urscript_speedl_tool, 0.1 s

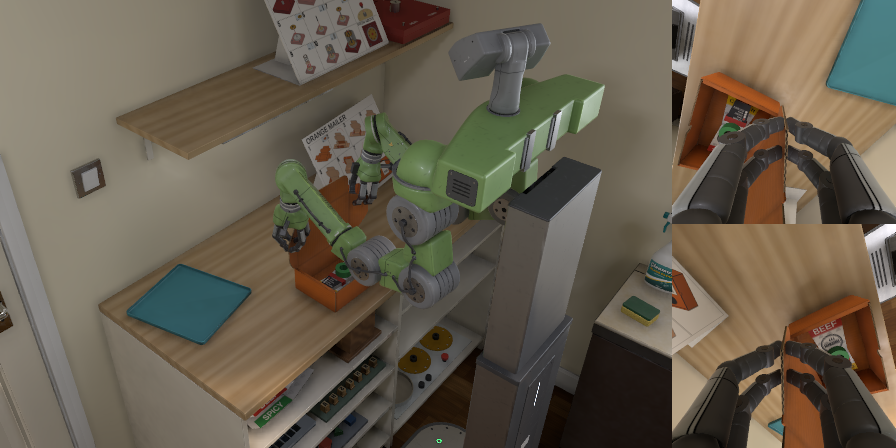R 70 1166 1751, -19 98 3, 34 9 -93, 0, tips 19 -6 146, 18 7 146, -18 7 146, -18 -5 146. L -126 1165 1531, -5 98 18, -97 -9 23, 0, tips 18 7 146, 18 -5 146, -18 -6 145, -18 6 146. Base. Camera 1357, 0 58 81, 100 0 0

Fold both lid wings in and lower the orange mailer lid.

speedl(in_tool([0.003, 0.016, 0.000, 0.05, 0.02, 0.36]), a=5) # right
rq_move(255) # right
set_thumb([0.000, 0.000, 0.000]) # right
set_index([0.000, 0.000, 0.000]) # right
set_middle([0.000, 0.000, 0.000]) # right
set_ring([0.000, 0.000, 0.000]) # right
speedl(in_tool([-0.001, -0.015, -0.002, -0.08, 0.05, -0.36]), a=5) # left
rq_move(254) # left
set_thumb([0.000, 0.000, 0.000]) # left
set_index([0.000, 0.000, 0.000]) # left
set_middle([0.000, 0.000, 0.000]) # left
set_ring([0.000, 0.000, 0.000]) # left
set_base([0.000, 0.000, 0.00])
